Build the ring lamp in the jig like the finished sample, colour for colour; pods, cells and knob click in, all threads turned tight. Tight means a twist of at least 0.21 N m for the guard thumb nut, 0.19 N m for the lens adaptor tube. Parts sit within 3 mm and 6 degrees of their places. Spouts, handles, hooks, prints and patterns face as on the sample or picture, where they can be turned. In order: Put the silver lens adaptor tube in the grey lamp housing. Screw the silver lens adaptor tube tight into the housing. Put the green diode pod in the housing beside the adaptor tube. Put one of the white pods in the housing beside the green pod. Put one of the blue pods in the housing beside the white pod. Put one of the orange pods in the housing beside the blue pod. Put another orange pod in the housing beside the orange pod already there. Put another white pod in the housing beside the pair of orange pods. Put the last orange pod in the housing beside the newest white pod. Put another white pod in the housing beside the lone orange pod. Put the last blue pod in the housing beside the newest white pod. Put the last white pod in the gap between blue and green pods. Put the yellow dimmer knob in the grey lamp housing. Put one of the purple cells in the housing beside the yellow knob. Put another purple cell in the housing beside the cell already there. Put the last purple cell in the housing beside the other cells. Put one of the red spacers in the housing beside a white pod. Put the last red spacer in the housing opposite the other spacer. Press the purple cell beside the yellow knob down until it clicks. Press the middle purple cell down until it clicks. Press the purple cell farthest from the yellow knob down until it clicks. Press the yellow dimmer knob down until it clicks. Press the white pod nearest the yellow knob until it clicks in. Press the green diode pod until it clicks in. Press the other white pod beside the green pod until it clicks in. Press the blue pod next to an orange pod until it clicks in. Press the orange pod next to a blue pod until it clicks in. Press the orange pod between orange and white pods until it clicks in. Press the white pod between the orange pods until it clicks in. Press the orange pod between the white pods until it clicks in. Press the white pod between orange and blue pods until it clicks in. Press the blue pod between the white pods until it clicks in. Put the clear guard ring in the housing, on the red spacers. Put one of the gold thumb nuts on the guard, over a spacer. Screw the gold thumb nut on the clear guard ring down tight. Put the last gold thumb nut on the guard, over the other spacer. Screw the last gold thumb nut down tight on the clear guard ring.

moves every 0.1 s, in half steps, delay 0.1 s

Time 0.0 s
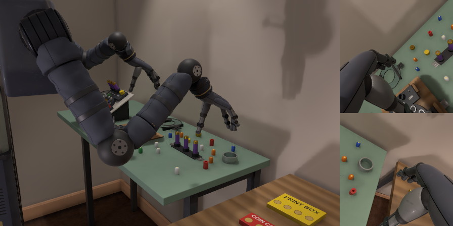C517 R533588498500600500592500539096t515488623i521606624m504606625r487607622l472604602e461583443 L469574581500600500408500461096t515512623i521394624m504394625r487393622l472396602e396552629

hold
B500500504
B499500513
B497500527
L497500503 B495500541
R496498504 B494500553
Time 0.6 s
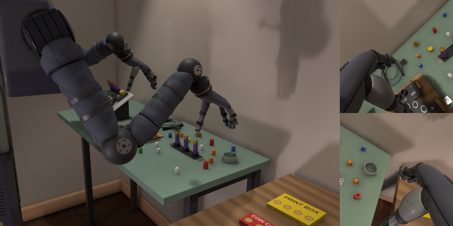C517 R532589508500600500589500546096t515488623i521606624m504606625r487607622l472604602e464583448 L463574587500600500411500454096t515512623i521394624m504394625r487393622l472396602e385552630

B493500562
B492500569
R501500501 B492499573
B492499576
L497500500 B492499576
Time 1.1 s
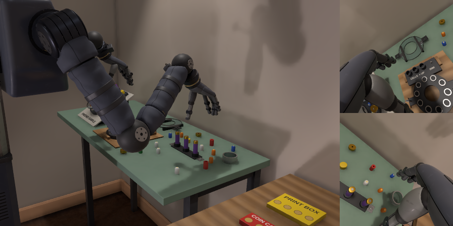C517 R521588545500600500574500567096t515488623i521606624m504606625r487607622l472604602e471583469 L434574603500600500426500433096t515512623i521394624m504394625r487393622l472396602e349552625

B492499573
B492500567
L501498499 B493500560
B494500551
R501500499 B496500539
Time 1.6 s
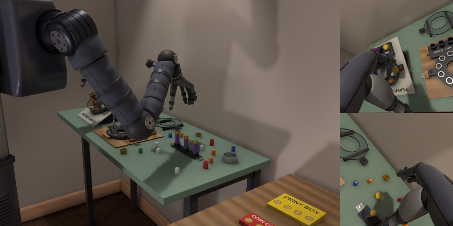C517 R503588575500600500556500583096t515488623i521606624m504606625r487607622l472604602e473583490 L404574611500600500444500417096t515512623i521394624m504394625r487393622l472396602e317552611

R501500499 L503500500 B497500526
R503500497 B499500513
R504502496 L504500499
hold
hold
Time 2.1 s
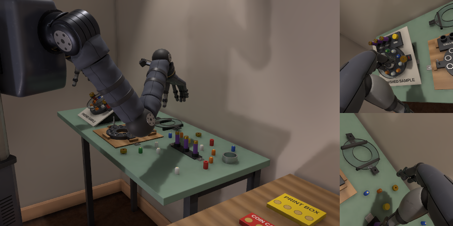C517 R499589581500600500552500585096t515488623i521606624m504606625r487607622l472604602e473583494 L399574612500600500448500415096t515512623i521394624m504394625r487393622l472396602e311552608

hold
hold
hold
Ri499500500m500490500r500497501
Ri497500500m500466493r500476499l501488505
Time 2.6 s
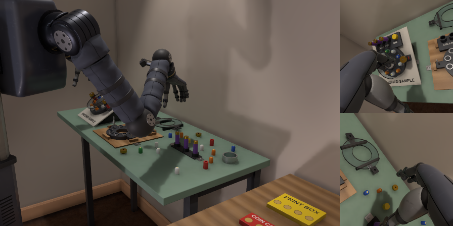C517 R499588581500600500552500585096t515488623i521606624m504604625r487606622l472604602e473583494 L399574612500600500448500415096t515512623i521394624m504394625r487393622l472396602e311552608

Ri495500500m501445471r501442481l505457504
Ri495500500m502451457r502440455l507437480
Rm502473461r502462451l505450456
Rm501492479r501489467l503478458
Rm501497492r501499488
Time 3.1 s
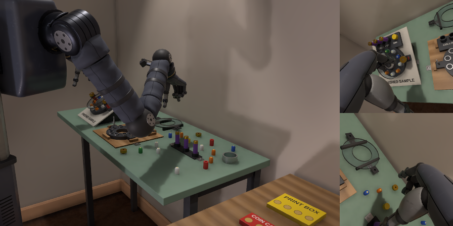C517 R499588581500600500552500585072t515488623i515605624m506544579r489540573l478538569e473583494 L399574612500600500448500415096t515512623i521394624m504394625r487393622l472396602e311552608

Rm500500495
R506502494t500505502i500489502r500501496l500501495 L494498503
R522508480t500512502i500483502 L477492514
R542516463500496500500t500512501i500484501 L459484527500502500500
R559524446500490500500t500511500i500496500r500500499 L439478539500506500500
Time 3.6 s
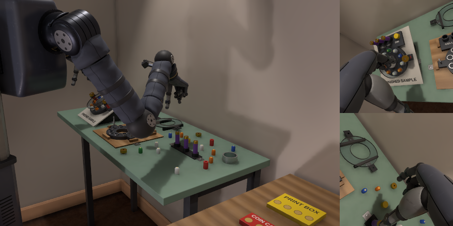C517 R503590577500600500551500586055t515496625i515590626m506544574r490540567l478539559e474583489 L394572615500600500447500415096t515512623i521394624m504394625r487393622l472396602e305550607

R570528434500486500500t500507500i500498500 L428476544500510500500
R574530433500484500500i500499500 L424474549500512500500
R574530433500484500500t500503498 L423476550500512500500
R576532434500484500500t500503500i500490500m500500499r500500499 L424478551500510500500
R576532434500484500500t500498500i500500499m500499500 L428482547500510500500
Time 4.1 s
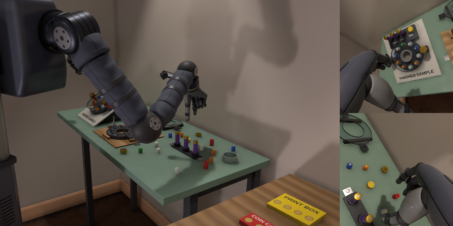C517 R522599559500600500538500592044t515506625i515586626m506544574r490540566l478539559e480579472 L375566628500600500439500421096t515512623i521394624m504394625r487393622l472396602e281533599

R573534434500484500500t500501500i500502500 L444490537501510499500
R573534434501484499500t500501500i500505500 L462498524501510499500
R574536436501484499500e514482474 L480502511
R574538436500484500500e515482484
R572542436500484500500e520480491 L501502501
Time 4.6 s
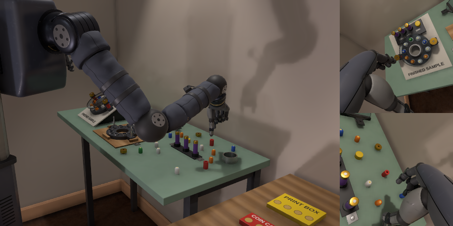C517 R542608541500600501524500597044t515506625i515588625m506543574r490540566l478539559e484574463 L366565634500600500434501425096t515512623i521394624m504394625r487393622l472396602e272524592

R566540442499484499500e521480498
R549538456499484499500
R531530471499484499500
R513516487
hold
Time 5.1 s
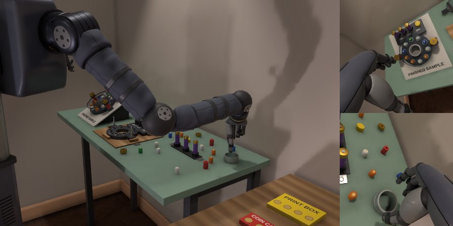C517 R553617531500600500511500599044t515506625i515588625m506543574r490540566l478539559e488570464 L366565634500600500434501425096t515512623i521394624m504394625r487393622l472396602e272524592

hold
R516498498
R531498494
R537500494
R530502496
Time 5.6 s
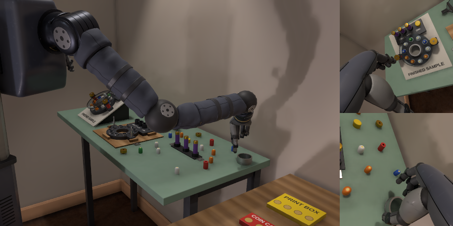C517 R559616530500600500511500599044t515506625i515588625m506543574r490540566l478539559e491568466 L366565634500600500434501425096t515512623i521394624m504394625r487393622l472396602e272524592

R517500497
hold
R500500500
hold
R503502500
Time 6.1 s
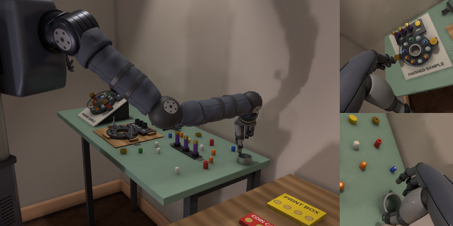C517 R561617529500600500511500599044t515506625i515588625m506543574r490540566l478539559e492567468 L366565634500600500434501425096t515512623i521394624m504394625r487393622l472396602e272524592

R514514500
R527528498500502500500
R530534498500510500500
R525532500500516500500
R514532500500512500500
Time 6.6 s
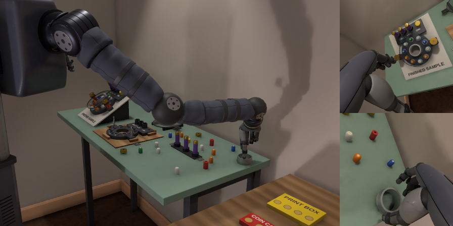C517 R567623529500600500517500598044t515506625i515588625m506543574r490540566l478539559e494565474 L366565634500600500434500425096t515512623i521394624m504394625r487393622l472396602e272524592

R504528499
R500518497
R500506500
hold
hold
Rt500502500i500496500
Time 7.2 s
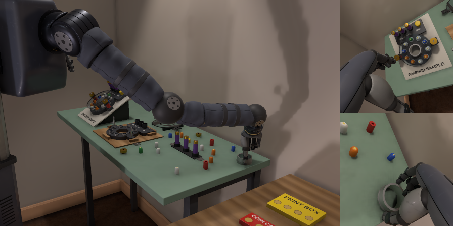C517 R567627529500600500519500598043t515507625i515587625m506543574r490540566l478539559e494566476 L366565634500600500434500425096t515512623i521394624m504394625r487393622l472396602e272524592

Rt500503500i500495500
hold
Rt500503500i500495500
Ri500495500
Rt500502500i500495500
Rt500503500i500495500
Ri500499500
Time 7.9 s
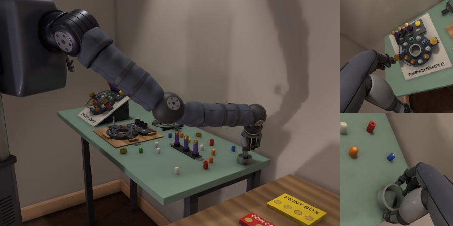C517 R567627529500600500519500598034t515511625i515578626m506543574r490540565l479539559e494566476 L366565634500600500434501425096t515512623i521394624m504394625r487393622l472396602e272524592

Ri500497500
Rt500509499i501490499m500500498r500500498l501500499
Rt501515498i502484497m500500497r500500497l501500497
Rt501516498i502483497m500500497
R499496501t501519497i502481496m500500497r500500497l501500497
R494474503m500500497r500500497
R486450506m500500497l500500498
R468432516500496500500m500500497r500500497l500500498
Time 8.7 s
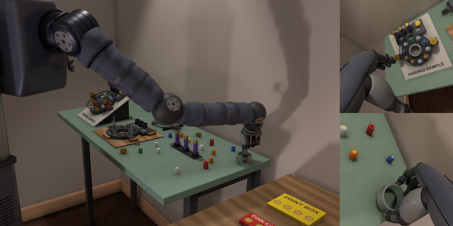C517 R566622530500600500519500598033t515512624i516576625m506543569r490540561l479539555e494566473 L366565634500600500434500425096t515512623i521394624m504394625r487393622l472396602e272524592

R448426527500494500500
R431434536500492500500t501518498m500500497r500501497l500501498
R420448542501492501500
R413460546501492501500m500500497l500501498
R411468547501490501500
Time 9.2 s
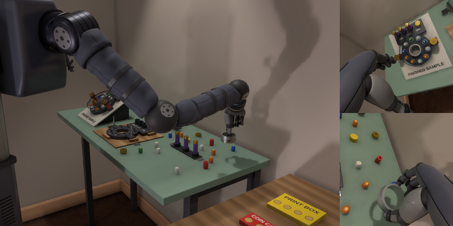C517 R548606540501600500513500599033t515512624i516576625m506543565r490541557l478540552e489570464 L366565634500600500434500425096t515512623i521394624m504394625r487393622l472396602e272524592

R411476547500490500500m500501498r500501499l500501499
R410480549500492500500
R407484549501492501500
R407488549500492503500m500501499r499501499
R407492549500492503500
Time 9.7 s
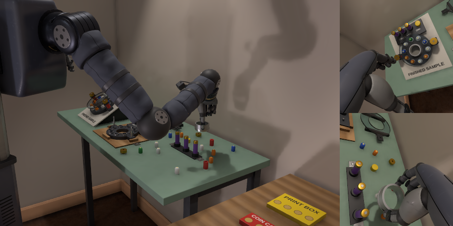C517 R523602553500600500505500600033t515512624i516576625m506544563r490542556l478541551e484575465 L366565634500600500434500425096t515512623i521394624m504394625r487393622l472396602e272524593

R410494549500492500500e478524526
R408498547500490500500
R407500549501490501500
R407502549501492501500
R410504549500492500500
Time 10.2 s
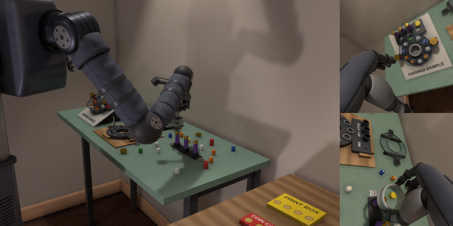C517 R499601566500600500497500600034t515512624i516576625m506545562r489542556l478541551e478581472 L366565634500600500434500425096t515512623i521394624m504394625r487393622l472396602e272524593

R408506547500492500500
R407508549500492500500e466524543
R407510549501492501500
R408514547501492501500
R410516549500492500500
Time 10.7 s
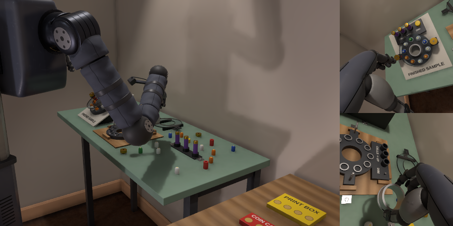C517 R474604580500600500489500599034t515512624i516576625m506545562r489542556l478541551e470586484 L366565634500600500434500425096t515512623i521394624m504394625r487393622l472396602e272524593

R410518549500490500500
R410524546500492500500
R413528546500492500500
R414536544501492501500t502519498i501482497r500501500
R421544540501492501500e476504530
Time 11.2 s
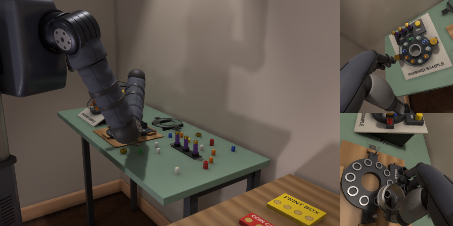C517 R450611593500600500482500598034t515512624i515576625m506545562r490542556l478541551e459589495 L366565634500600500434501425096t515512623i521394624m504394625r487393622l472396602e272524592

R444546529500492500500e492498517
R469540517501492499500e494500509
R486524506
R497508500501498501500
R501500499
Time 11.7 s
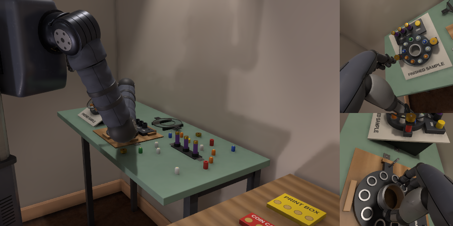C517 R442619598500600500476500597033t516512625i515577625m506545562r490543556l478541551e457590498 L366565634500600500434500425096t515512623i521394624m504394625r487393622l472396602e272524592

hold
hold
R503500503
R503502506
R501504504t500518497
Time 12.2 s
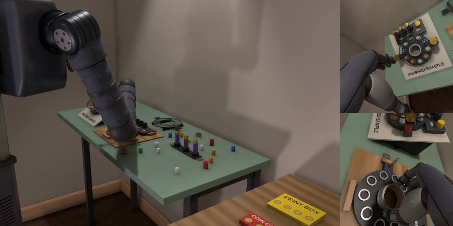C517 R442620598500600500476500597033t516512625i515577625m506545562r490543556l478541551e458590498 L366565634500600500434501425096t515512623i521394624m504394625r487393622l472396602e272524592

R500506500
R500512500
R500516500
R500512500
hold
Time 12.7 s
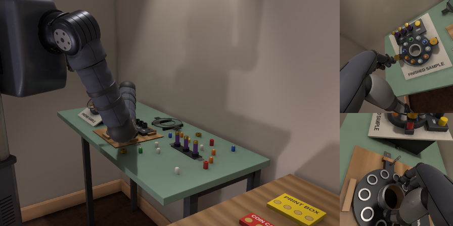C517 R442623598500600500476500597033t516512624i515577625m506545562r490543556l478541551e457590498 L366565634500600500434501425096t515512623i521394624m504394625r487393622l472396602e272524592

hold
hold
R500498500e535486501
Re568470505
Re581460509
Re576454514
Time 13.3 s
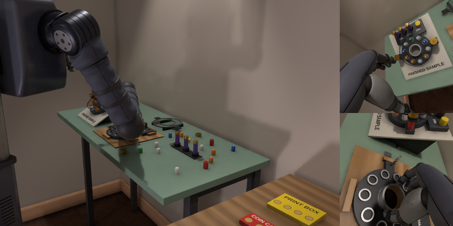C517 R442623598500600501476500597033t516512624i514576625m506545562r490543556l478541551e468585498 L366565634500600500434501425096t515512623i521394624m504394625r487393622l472396602e272524592

Re571452516
Re565448519
Re560446522
Re554444525
Rt500518498e548442528
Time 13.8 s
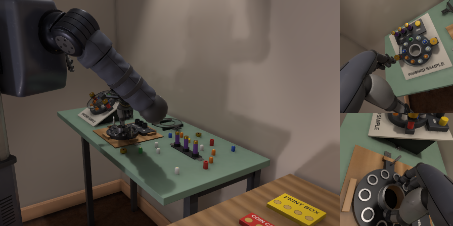C517 R442623598500600501476500597033t515512624i514577625m506545562r490543556l478541551e485571503 L366565634500600500434500425096t515512623i521394624m504394625r487393622l472396602e272524592

Re541440529
Re536440532
Re531440534
Re527438535
Re521438535
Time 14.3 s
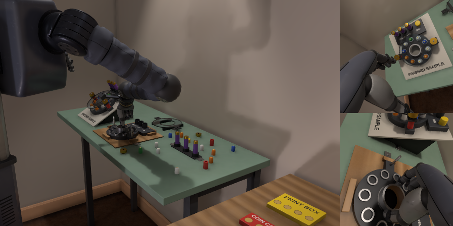C517 R442623598500600501476499597034t515512624i514576625m506545562r490543556l478541551e495555512 L366565634500600500434500425096t515512623i521394624m504394625r487393622l472396602e272524592

Re514440537
Re510438538
Re506438540
Re500438542
Re496440541
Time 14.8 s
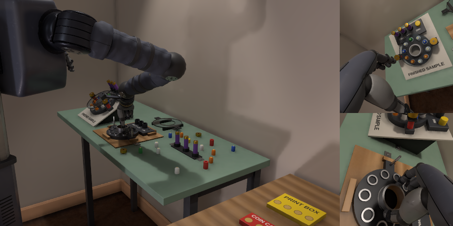C517 R442623598500600501476499597034t515512624i515576625m506545562r490543556l478541551e497538522 L366565634500600500434500425096t515512623i521394624m504394625r487393622l472396602e272524592

Re492442540
R500498497499504499500e489454534
R499500496499518499500e494484514
R500500494500536500500
R500500494500566500500
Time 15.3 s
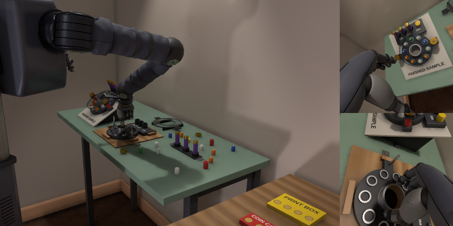C517 R442623598500600500489500599033t514513624i515577626m506545562r490543556l478541551e496532527 L366566634500600500434500425096t515512623i521394624m504394625r487393622l472396602e272524592

R501500496500592500500e473560507
R500500494500606500500
R500500497500608500500e442560533
R500500497499608499500
R500500497499606499500t501517498i503480496e428550539
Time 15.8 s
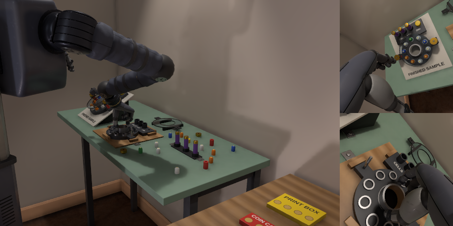C517 R442623598500600501573500569033t514513624i515577626m506545562r490543556l478541551e484548533 L366565634500600500434501425096t515512623i521394624m504394625r487393622l472396602e272524592

R500500497499606499500e425536542
R499500499499606499500
R499500499499608501500e422534530
R497500497499598501500
R497500497499558499500t503518498i500481496
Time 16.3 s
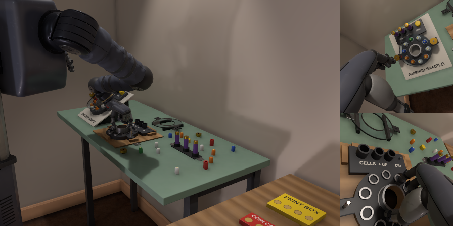C517 R442623598500600500598500480033t513512624i517577626m506545562r490543556l478541551e465557541 L366565634500600500434501425096t515512623i521394624m504394625r487393622l472396602e272524593

R500498497499520499500
R500500497
hold
R499500499500498500500t501513499i501487498
R499498499500496500500t500504500i501496500
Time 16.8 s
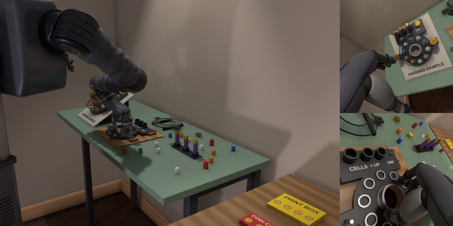C517 R442623598500600500596500472034t515512625i515577625m506545562r490543556l478541551e463558542 L366565634500600500434500425096t515512623i521394624m504394625r487393622l472396602e272524592

R499496499500492500500t499499500i500501500
R500498500500482500500t499497500i500502500
R500498500500468500500t499496500i500503500
R500498500500440500500t499496500i500504500m500500501e545478488
R501500499500412500500t500496500i500508500m500499505r500498504l501498503
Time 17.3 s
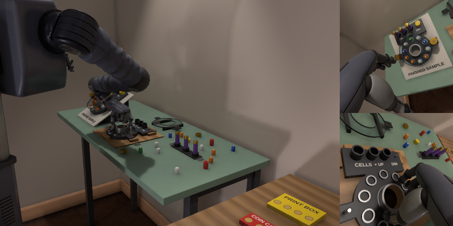C517 R442623598500600500600500498040t515508625i515581626m506545562r490543556l478541551e469555540 L366565634500600500434501425096t515512623i521394624m504394625r487393622l472396602e272524592

R503500500500400500500t500499500m500499506r500499503l501498506
R501500499500398500500i500503500m500500506r500498507e573454471
R500498500499398501500t500501500m500500506l500500502
R500498500499398501500m500500505r500499505l500500502e569448464
R500500500501398501500m500499504r500500502l500500502
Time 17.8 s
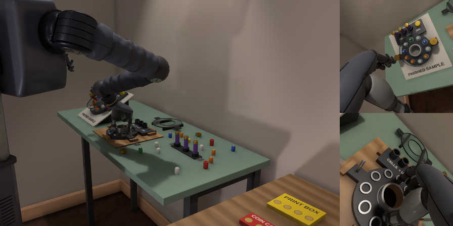C517 R442623598501600499560500580043t515507625i515587626m506544572r490540564l478539557e487544532 L366565634500600500434501425096t515512623i521394624m504394625r487393622l472396602e272524592

R500500500501396501500r500500502l501499502e553446466
R500500500499396501500l501500502
R501498501499398501500e525426497
R501500501500402503500e502410527
R500498503500410503500
